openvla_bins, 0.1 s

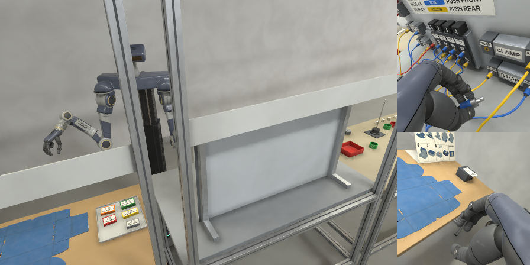R -872 122 1575, 11 98 16, -64 19 -74, 28, tips 15 25 124, 24 68 125, 6 68 125, -10 40 66, -21 39 59. L 31 132 1507, 10 98 17, -98 6 21, 9, tips 15 -33 125, 25 -56 126, 6 -58 125, -10 -43 56, -22 -42 51. Base. Camera 1917, -5 -88 -48

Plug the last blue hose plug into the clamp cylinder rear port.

128 128 128 128 128 128 73 128 128 128 128 128 128 128 128 128 128 128 128 128 128 128 140 132 126 127 116 129 0 128 128 128 128 128 128 128 128 128 128 128 128 128 128 128 128 128 128
